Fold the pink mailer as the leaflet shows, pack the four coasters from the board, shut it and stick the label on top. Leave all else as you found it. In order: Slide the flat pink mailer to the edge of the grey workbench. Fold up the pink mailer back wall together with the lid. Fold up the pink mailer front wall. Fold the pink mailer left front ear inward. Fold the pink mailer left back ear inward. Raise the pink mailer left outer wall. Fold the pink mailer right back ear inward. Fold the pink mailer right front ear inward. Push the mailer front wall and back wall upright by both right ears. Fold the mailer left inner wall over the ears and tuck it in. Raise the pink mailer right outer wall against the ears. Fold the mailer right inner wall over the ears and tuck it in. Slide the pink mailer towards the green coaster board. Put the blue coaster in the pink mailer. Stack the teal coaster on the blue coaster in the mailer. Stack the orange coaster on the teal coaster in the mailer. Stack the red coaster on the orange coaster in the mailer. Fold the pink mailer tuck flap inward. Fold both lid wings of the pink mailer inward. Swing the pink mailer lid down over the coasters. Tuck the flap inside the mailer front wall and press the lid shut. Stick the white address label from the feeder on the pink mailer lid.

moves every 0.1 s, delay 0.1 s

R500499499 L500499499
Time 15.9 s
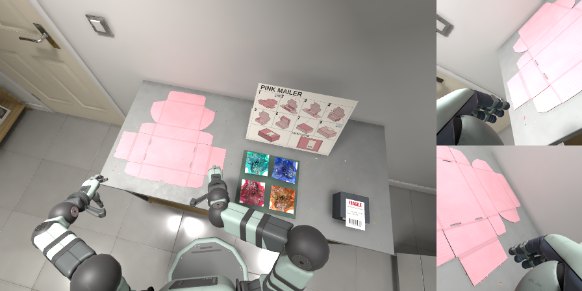C567 R496711304500600500492500600081t513490603i518589604m503590605r489590602e550632247 L391705293499600500508500400080t513510603i518411604m503411605r489410602e439628233

R500497499 L501497499
R500490499e500492501 L501490499e500491501
R501482499e500483501 L501481499e500482501
R501476499e500478500 L500475499e500478500
R501475498e500479499 L500475498e500479500
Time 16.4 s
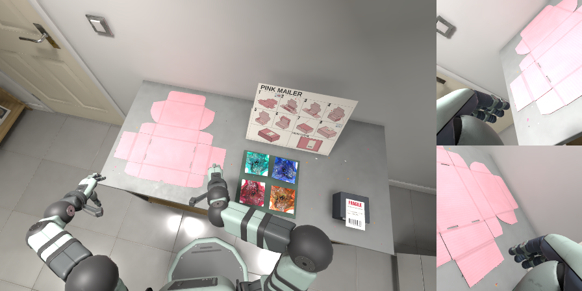C567 R496704304500600500492500600081t513490603i518589604m503590605r489590602e550625247 L391697293499600500508500400080t513510603i518411604m503411605r489410602e440621232

R500476499e500480500 L500477499e500480500
R500479499e500481501 L501479499e500481501
R500483499e499482503 L501483499e499481502
R501489499e498485505 L500489499e498484505
hold
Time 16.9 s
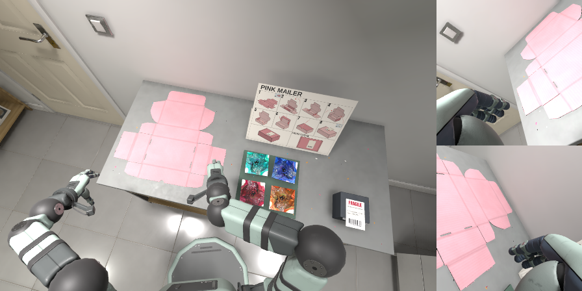C567 R496694304500600500492500600081t513490603i518589604m503590605r489590602e550616246 L391688293499600500508501400080t513510603i518411604m503411605r489410602e440612232

R500500499
hold
hold
hold
B500502499
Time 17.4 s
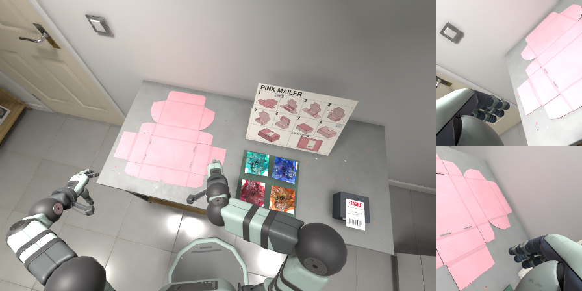C567 R496694304500600500492500600081t513490603i518589604m503590605r489590602e550615247 L391688293500600500508500400080t513510603i518411604m503411605r489410602e439611233

B501510494
B503520488
B504531482
B505540476
B506548471
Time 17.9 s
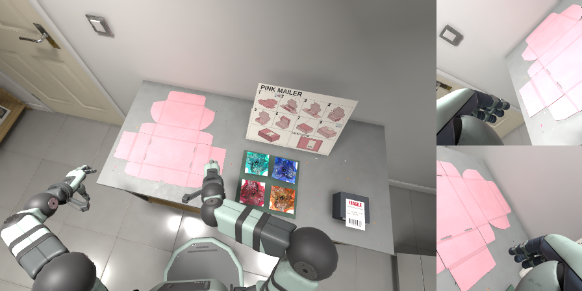C567 R491694304500600500496500600081t513490603i518589604m503590605r489590602e543615246 L387687297499600500503500400080t513510603i518411604m503411605r489410602e433611235

B507554468
B508559465
B509561463
B509562462
B509562463
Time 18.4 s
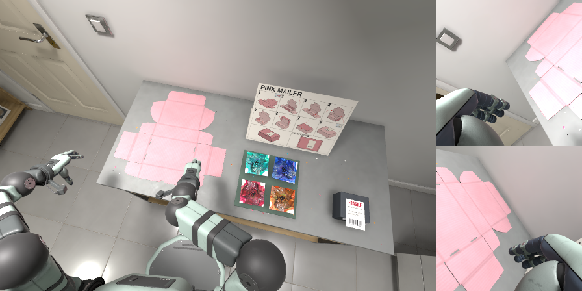C567 R473694305500600500511500599081t513490603i518589604m503590605r489590602e515615240 L368687314500600500489500401080t513510603i518411604m503411605r489410602e404611246

B509560465
B508555467
B507549470
B505541475
B504533481
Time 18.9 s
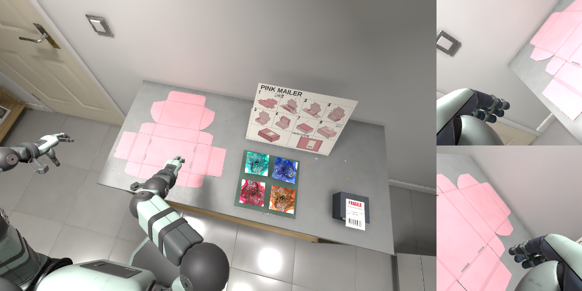C567 R458694309500600500522500598081t513490603i518589604m503590605r489590602e496615238 L355688329500600500478500402080t513510603i518411604m503411605r489410602e386611256

B503523486
B502513492
hold
hold
hold
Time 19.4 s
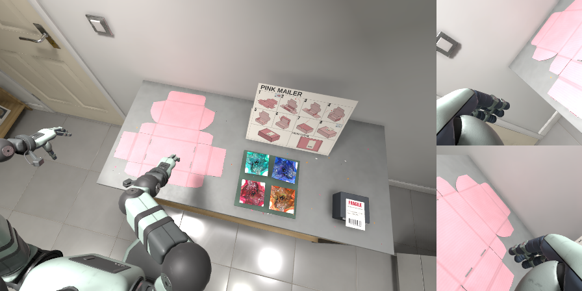C567 R454694310500600500525500597081t513490603i518589604m503590605r489590602e487615238 L352688334500600500475500403080t513510603i518411604m503411605r489410602e378610261

hold
hold
hold
Lt512493502i500495498m500498500
Lt538470498i502485492m500488498r499495498
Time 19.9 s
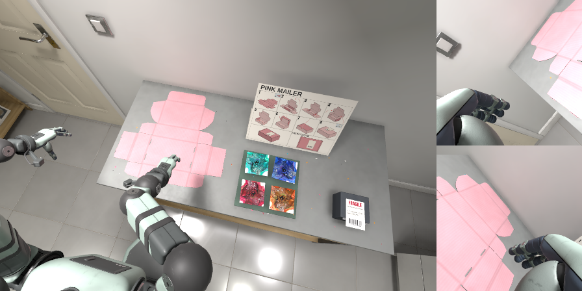C567 R454694310500600500525500597081t513490603i518589604m503590605r489590602e487614238 L352688334500600500475500403080t513510603i518411604m503410605r489410602e378610261

Lt549445484i503478487m500474491r498486494
Lt534428467i504476482m500469485r497475485
Lt501431461m500476484r497480488
Lt483454472m500488490r498484487
Lt481479489m500494494
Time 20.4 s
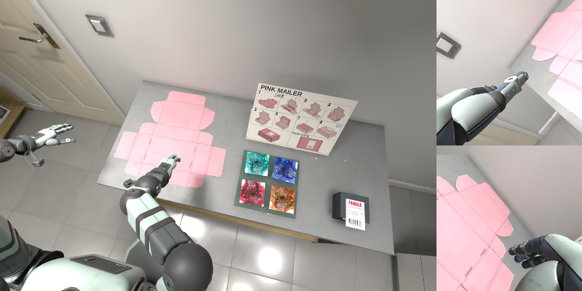C567 R455694310500600500525500597081t513490603i518589604m503590605r489590602e487614238 L352688334500600500475500403033t563426568i522383586m503375590r486385589e378610261

Li501497497r499495495
Lt495497500i500500499
Rt512507502i500505498m500502500 Li500500499
Rt538530498i502515492m500512498r500506498 Li500498497
Rt549555484i503522487m500523493r498513494
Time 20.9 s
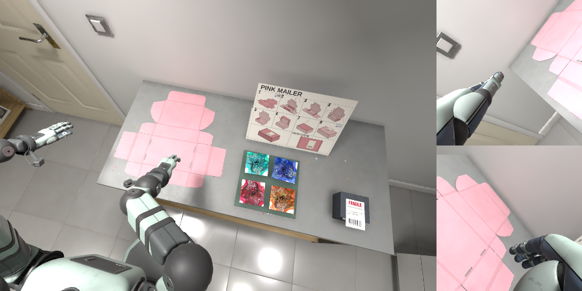C567 R455694310500600500525500597081t520493605i518592603m503591605r489590602e487614238 L352687334500600500475500403023t547413563i522382584m503371586r485378582e378610261

Rt534572467i504524482m500531485r497525485
Rt501569461m500522487r497520488
Rt483546472i502509491r498516487
Rt481522488m501507493r498509492
Rt491506498i500503497
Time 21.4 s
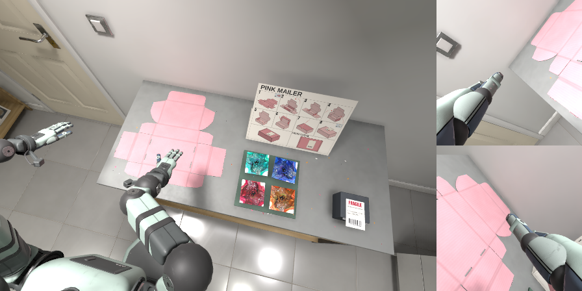C567 R455694310500600500525500597025t554583563i522617586m503624590r486618585e487614238 L352688334500600500475500403024t547413563i522380581m503371586r485378582e378610261

Rt495502500i500500499
Rt497501500i500500499r500501499 L500501499
Ri500502497r500501498 L501505502499501501500
L502511505497503503500e496503508
L504518508496505505500e493503511
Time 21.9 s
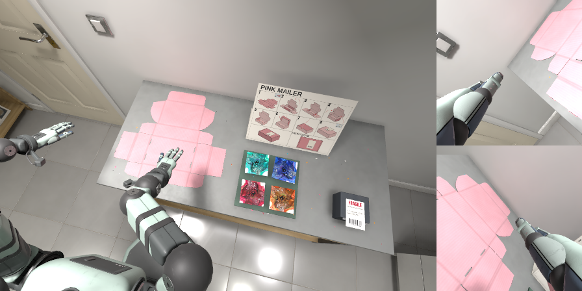C567 R455694310500600500525500597024t546587562i522619583m504629586r485622582e487614238 L353689335498600499473499404024t547413563i522380581m503371586r485378582e378611262

Rr500501499 L506524511495506506500e491505516
L508529514494507506500e490507520
L511533516494508507500e488510522
Rr500501498 L515535517495509507500e487512524
L520535517495510506500e486514525
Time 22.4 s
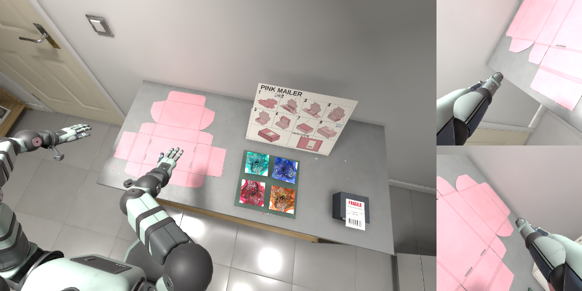C567 R455694310500600500525500597025t546587562i522620581m504629586r485622582e487615238 L357705342486598490462485409024t547413563i522380581m503371586r485378582e373614271

L524534518496510505500e484516526
Rr500501499 L527532518497509504500e483518526
Rr500502498 L529529517498508503500e482520525
Rr500501498 L530524516499507502500e482521524
Rr500502498 L529518515499504500500e482522522
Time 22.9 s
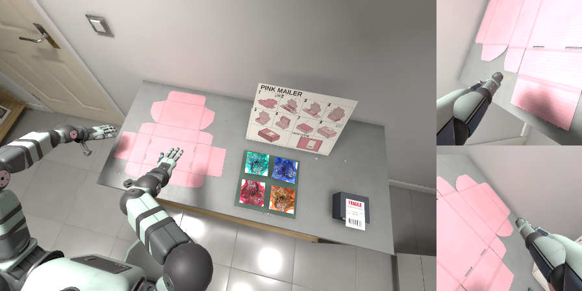C567 R455694310500600500525500597025t546587562i522620581m504629586r485622582e487614238 L371723352476596486449475418024t547413563i522380581m503371586r485378582e364623284

Rr500500499 L527513514499502499500e482523520
Rr500499500 L523508512499500498500e482523518
Rr500499501 L518503510499498497500e483521515
L513500508498497497500e485520513
L509498507498497497500e486519511
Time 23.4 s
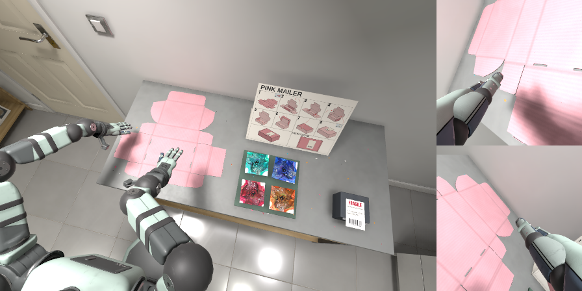C567 R455694310500600500525500597025t546587562i522620581m504629586r485622582e487614238 L383728359479596483447475419024t547413563i522380581m503371586r485378582e354634294

L506497505498496497500e487517509
L503497503498496497500e490514507
L500496502498496497500e492511505
L499496501498497498500e495509504
Le497507503
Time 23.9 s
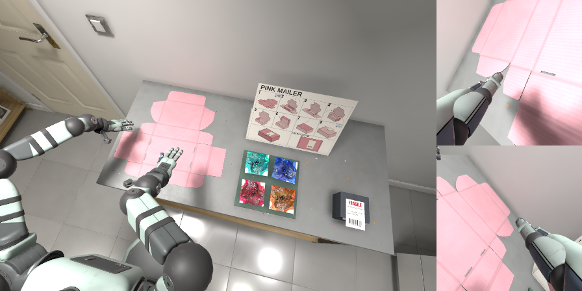C567 R455694310500600500525500597025t546587562i522620581m504629586r485622582e487614238 L385727362486596478452474416024t547413563i522380581m503371586r485378582e347641298

hold
hold
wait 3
L501498498
hold
hold
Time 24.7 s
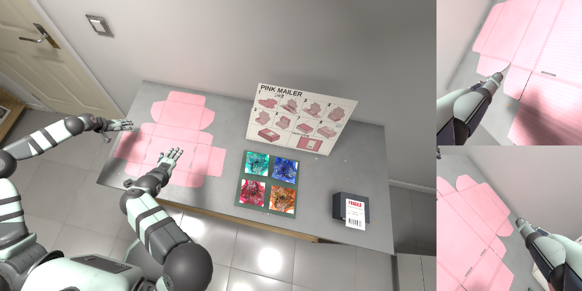C567 R455694310500600500525500597025t546587562i522620581m504629586r485622582e487614238 L385726362487596477452473416024t547413563i522380581m503371586r485378582e346643298

R503502500 L500502499500499500500
R514513508498497500500 L500516499
R527525517495493501500 L500529499
R534532522494492501500 L501523499
R535532522494492500500
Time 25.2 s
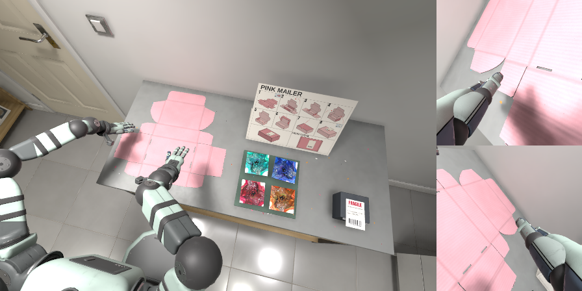C567 R464703316500600494517506598025t546587562i522620581m504629586r485622582e494621244 L385735362487596476453473416024t547413563i522380581m503371586r485378582e347647301

R534531520494492500500
R533530519494492501500
R533530521495492501500
R533531522495492500500
R533531523494492500500 L500500500
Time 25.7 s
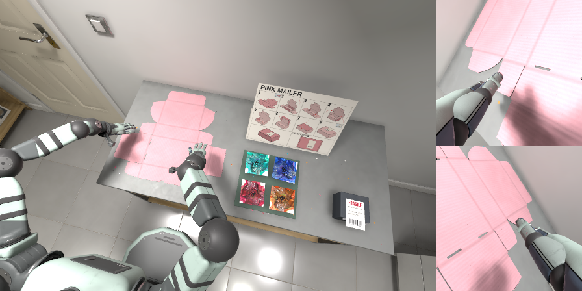C567 R481719327500599484503516599025t546587562i522620581m504629586r485622582e501632251 L385735362487596477453473416024t547413563i522380581m503371586r485378582e346647301

R532530523494492500500
R532530522495492501500
R530528520496493501500
R519517512497496500500
hold
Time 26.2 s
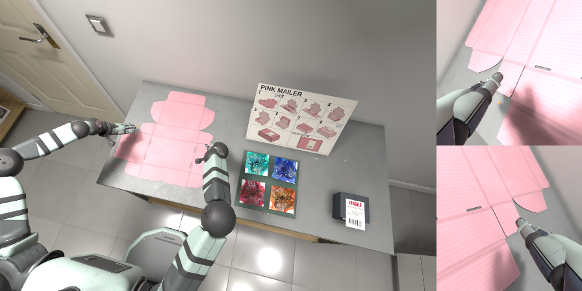C567 R498735338502596474489527596025t546587562i522620581m504629586r485622582e501648263 L386735362487596477453473416024t547413563i522380581m503371586r485378582e346647301

hold
R499498498
hold
hold
hold
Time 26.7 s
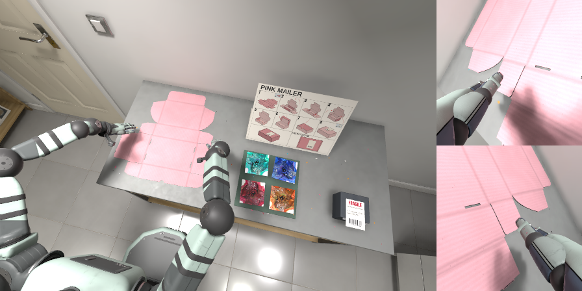C567 R499735339503596473489527596025t546587562i522620581m504629586r485622582e500650264 L386735362487596477453473416024t547413563i522380581m503371586r485378582e346647301

L500500500
hold
hold
hold
R496515504 L499516503
R493530509 L498531507
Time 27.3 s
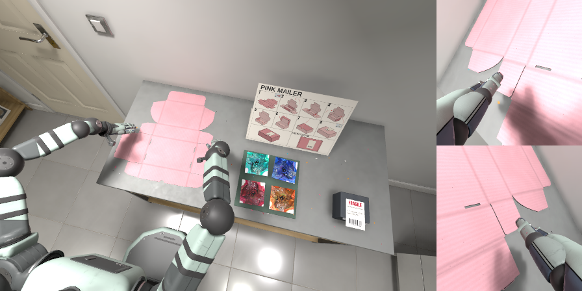C567 R499735339503596473489527596025t546587562i522620581m504629586r485622582e500650264 L386735362487596477453473416024t547413563i522380581m503371586r485378582e347647301

R493532509500499500500 L498533507
R496524505 L499525504500499499500
R498517500 L499518500
R500513497 L499513497
R500507498 L500508497
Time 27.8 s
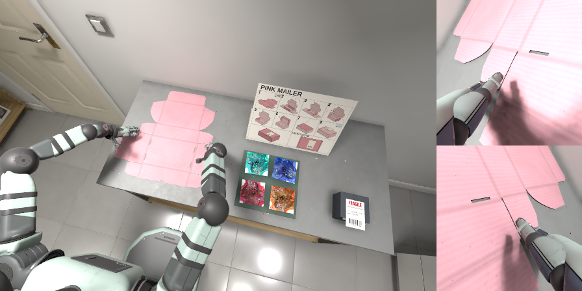C567 R496750343503596473488527596025t546587562i522620581m504629586r485622582e497661270 L385751365488596476454473416024t547413563i522380581m503371586r485378582e349658305

hold
hold
Rm499500500 Lm501501502
R499501498 L500501498m501502502
R495501493m499499501 L502501493m501502502
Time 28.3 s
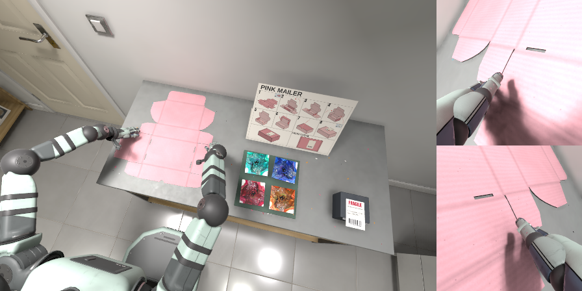C567 R496751343503596474488526596025t546587562i522620581m504629585r485622582e497662270 L385752365488597477454474415025t547413563i522380581m503370584r485378582e349658305

R491501487m500499501 L504501486m501501501
R490500476e511490491 L502501476499501501500m502503503
R491500467500501500500m502497503e516487486 L497500468499502501500m503504504
R493499463m502497504e516487485 L494499464m503504505
R493499464e514489486 L493500465m503505506
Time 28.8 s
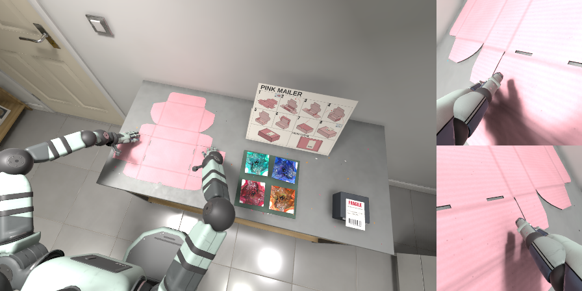C567 R492752334503597474490526596026t546587562i522620581m502631583r485622582e502656265 L385752357488597478453475415026t547413563i522379581m503369583r485378582e345654303

R493500465499500500500m502497504e513491486 L493500466m503503504
R493500466 L494500467498501500500m502504505
R493500465499501500500m503497503 L494500467499502500500m502505506e484497493
R493500465 L494500466e485498494
R493500465m503497503 L494500466m503505506
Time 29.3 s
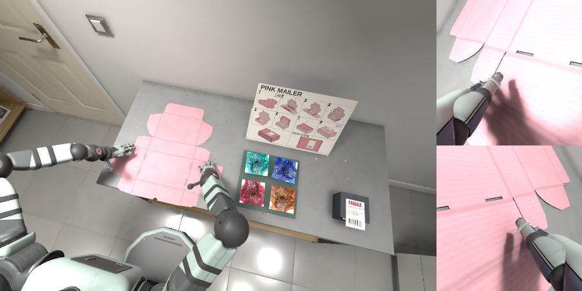C567 R488751315503597475491526596025t546587562i522620581m503629585r485622582e510650256 L382752339487597478452475416025t547413563i522379581m503370584r485378582e335650299

R493500465 L494500466
R493500465499500500500m503497503 L494501466498502501500
R493500467 L494501468m503503503
R495500479m503497503 L497501479
Rm503497504 Lm504504504
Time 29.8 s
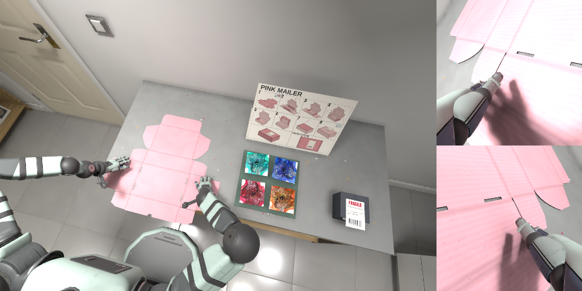C567 R484751295502597474492526596025t546587562i522620581m503628586r485622582e515646248 L378752321487597478451474417025t547413563i522379581m503370585r485378582e328647294

Rm504497504 L500501498m504505505
Rm504498503
R500499499m504499502 L500499499499501500500
R499489499500498501500 L499490501500503499500m505505505
R499480498501495502500e506493485 L497481505501505498500
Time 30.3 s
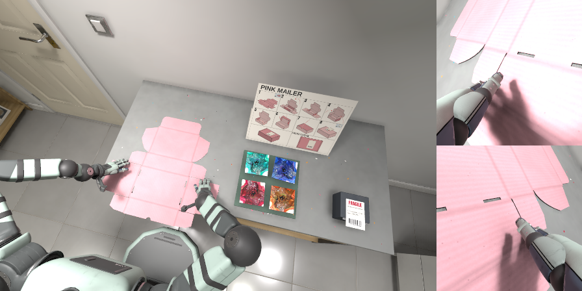C567 R484751295502597474492526596024t546587562i522620581m503628587r485622582e516646247 L378752321487597478451474417024t547413563i522379581m503372586r485378582e327647294

R498484492504490503500 L495483510504509496500m504502502
R496495486506485504500m503502498 L492492514507512495500m503501501
R496503485508484505500m498503497 L490500516508514494500m498496496
R496505486508484505500m497503497 L490504517508514493500m497495495
R495506486508484505500m498503496 L490505517509514493500m497496496
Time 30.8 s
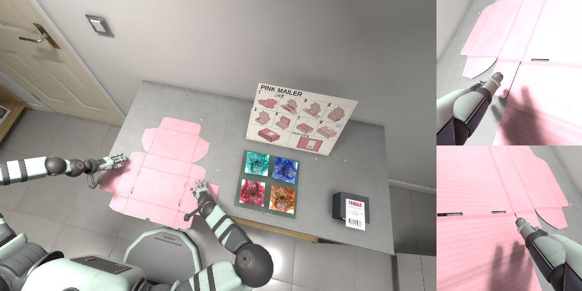C567 R483746291501599483472516595024t546587562i522620581m506627588r485622582e523647236 L375746327492599488435486425022t547413563i522379581m507376590r485378582e317648288

R495506487508484505500m499502497 L491504517509514493500m498498498
R495506487507484505500m500501499 L491505517509514493500
R495505488507484505500 L492505518509514493500
R494506489508484505500m500499501 L493505519508513493500
R494506491508484505500 L494504520508513493500
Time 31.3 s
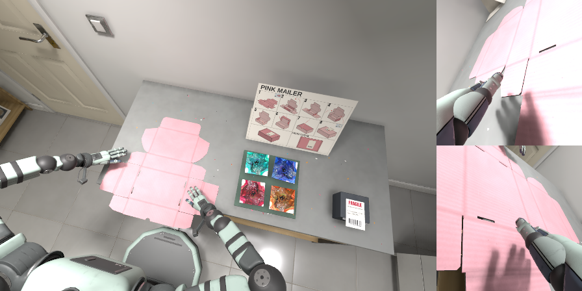C567 R480750284495600497444500583025t546587562i522620581m504630585r485622582e531656224 L371749337504600505417506445025t547413563i522379581m504371586r485378582e309658285

R493506491508484505500 L494504520509514493500
R492506491508484505500 L495504520509514493500
R491506491508484505500 L496504521508514493500
R489506490507485505500 L496504521508513493500
R483508483506488506500 L497503522509513493500
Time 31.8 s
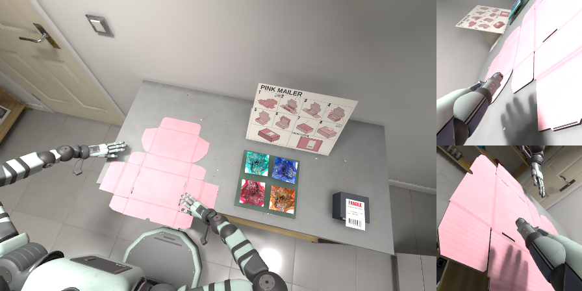C567 R475753280485598509423482561025t546587562i522620581m504629586r485622582e533663220 L369752349520597517408524470025t547413563i522379581m504371586r485378582e310666289

R477510475505492506500 L499504522509514493500
R474511470505495506500e504519493 L504508522508513494500
R474512470504496506500 L510512522507511495500
R478515476503497506500 L517516517504506497500
R484519484502498505500 L519519511
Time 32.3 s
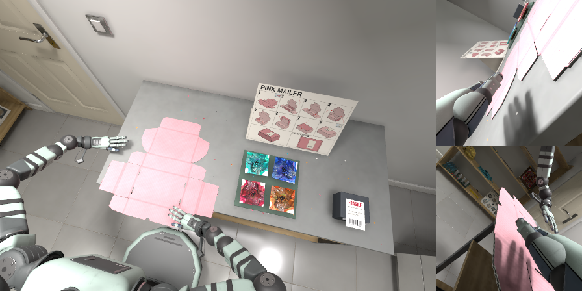C567 R463759268473595516417468546025t546587562i522620581m504629586r485622582e535672219 L371756362536590524407538498025t547413563i522379581m504371586r485378582e320682296

R493522494 L513512506
R499521501 L504504501
R500514502
Rm499499501
hold
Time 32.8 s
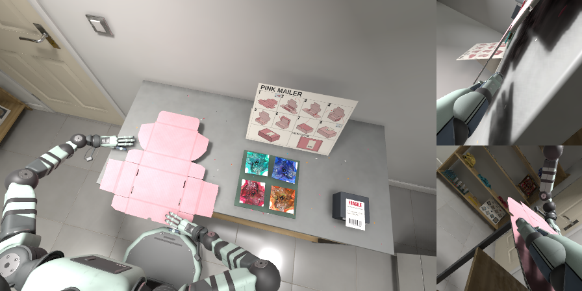C567 R458769265468593517418464544025t546587562i522620581m504629585r486623580e533680226 L376761365537590524408538500025t547413563i522379581m504371586r485378582e326690299

R501500499r499498503
hold
Rr499498503
hold
Rr499497503 L499498499
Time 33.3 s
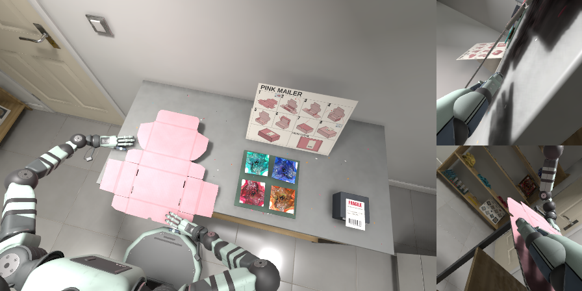C567 R459769265468593517418463544025t546587562i522620581m503629586r486623580e533680226 L376761365537590524408538500025t547413563i522379581m504371586r485378582e326690299

hold
Rr498497503 L500499499
Rr498496503
Rr498496504
L509499502
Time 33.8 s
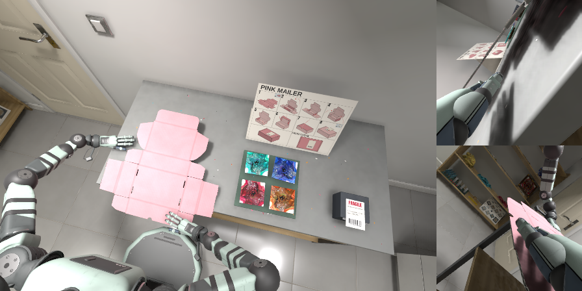C567 R459769265468593517418464544025t546587562i522620581m503629586r485622581e533680226 L376761365537590524408538500025t547413563i522379581m504371586r485378582e325689299

Rr499496504 L524499508
Rr499496504 L535500512
Rr499496504 L538500512
Rr499496504 L537500512
Rr499496504 L537499512
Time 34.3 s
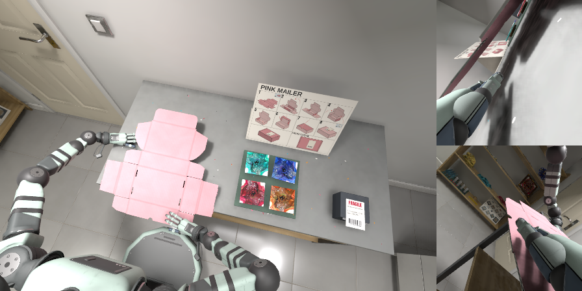C567 R459769265468593517418464544025t546587562i522620581m503629586r485621582e533680226 L391761371537590524408538500025t547413563i522379581m504371586r485378582e338694303

Rr499496504 L532497510
L522491507
R500498499 L512489503
R499493499r499497504
R499485501
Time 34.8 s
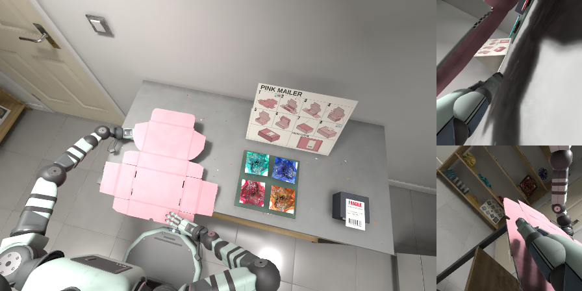C567 R459769265468593517418464544025t546587562i522620581m503629586r485620583e533679226 L404759375537590524408538500025t547413563i522379581m504371586r485378582e346695305

R499475503
R494471510500503499500r500502498
R485473523499508499500r501504496
R477477534499513498500
R474479538499515498500r500502498
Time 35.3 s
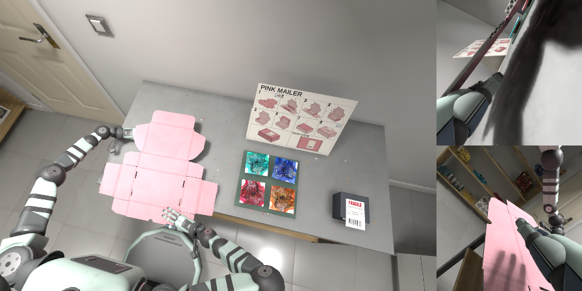C567 R455756273471594519421465551025t546587562i522620581m503629586r485620583e533672228 L404758375537590524408538500025t547413563i522379581m504371586r485378582e346695305

R473485536498516499500
R472494530497516501500
R472501525496517503500e479510540
R472504523496517503500e476513538
R472505523496517503500
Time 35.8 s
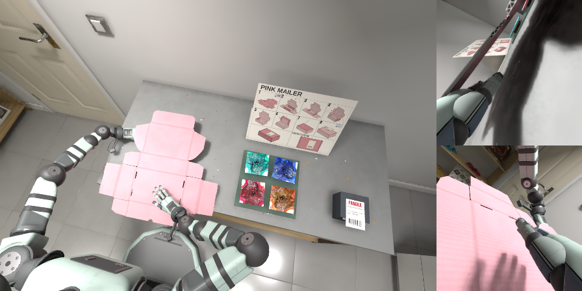C567 R442751289476595521438468572025t546587562i522620581m503629586r485622582e524672246 L403759375537590524408538500025t547413563i522379581m504371586r485378582e346694305

R472505523496517503500
R475508520497514503500
R482514515498510503500
R491519507499506502500
R499520499 L501498498
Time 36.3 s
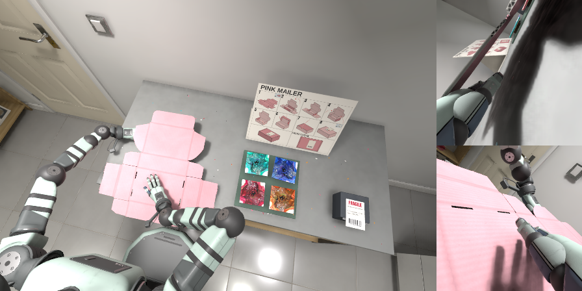C567 R428756301476595520462471588025t546587562i522620581m503629586r485622582e509678264 L403759375537590524408539500025t547413563i522379581m504371586r485378582e346694305

R503520494500501500500
R505521492
R504516492r500497503
R503510494r500496505
Rm499496505r500494507
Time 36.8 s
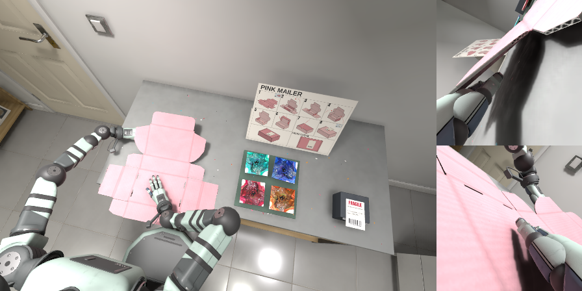C567 R428764300475594523465469589028t546587562i522622580m504633581r485626576e508687264 L403759375537589525408539500025t547413563i522379581m504371586r485378582e346695305

Rr500493509
Ri500498503m499495506r500492510
Rm499494507r499492510 L500497494498498497500
Ri500497504m499494508r499491510 L500495486496494491500
Rm499493508r499491511 L501493480495491487500
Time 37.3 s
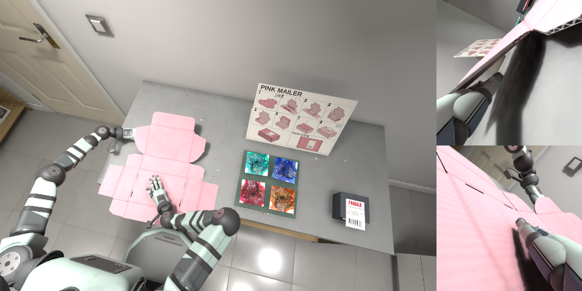C567 R428765300475594524465468588028t546587562i523622579m504633580r486626576e508688264 L404758374540589524409542497025t547413563i522379581m504371586r485378582e342694304

Ri500498503m498493509r499490511 L501492478494490486500
Rm498491510r499489512 L502487476493494487500e473498491
Rm498491510r499490511 L502479472492500488500e474495491
Ri499497503m498490511 L502475470493506492500e479490493
Rm498490511r498490511 L502476473496513498500t503500499
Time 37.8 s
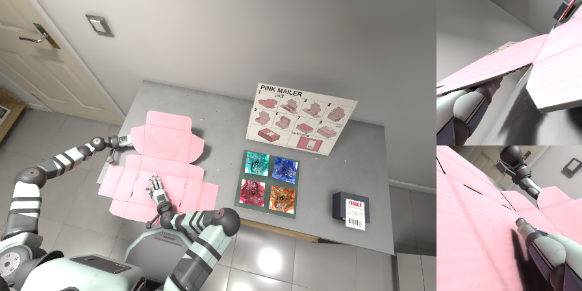C567 R428764300475594524465468588026t546587562i523621581m504631583r486625578e508688264 L404752363556581518422559481024t544412563i522379581m504371586r485378582e330691300

Ri499499501m498490511r498489511 L503479475499517501500
Ri500498501m498490511r499489511 L503484476500518502500
R503509495m498490510r499488511 L501488473499517504500t505501499
Rm498489510 L499490467497516506500
Rr499489511 L498494461495512509500
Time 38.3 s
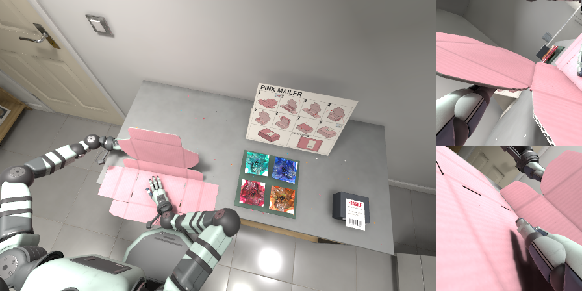C567 R428764300474593525466467588025t546587562i523619582m504630585r485623580e508688264 L405743348558582498418558501024t544412563i522380581m504371586r485378582e326682300

Ri499500501r499487512 L496500459493506512500
Rr499487513 L495507463494501515500t505502499
Rm497490510r498488511 L496514471495499517500
Rm497489511r498488512 L498519480497499518500
L499523488498498518500t505502501
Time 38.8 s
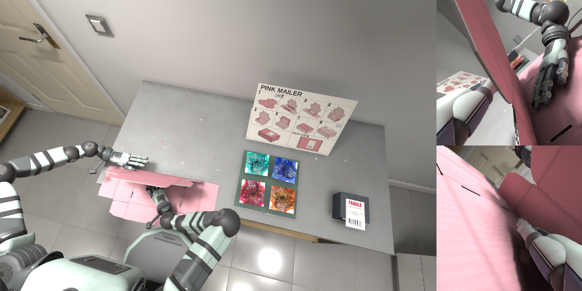C567 R428764300475593525466467588024t546587562i522619583m504629585r485622581e508688264 L402745328537591483408538504024t547412561i522380581m504371586r485378582e324667299

Ri500500499m498490510r499488512 L499523492499498516500t506503501
L499521492500499512500t504503502
Ri500501499m497490510 L499515492500500508500t501502502
Rr499487512
L500498500501501498500t499501504
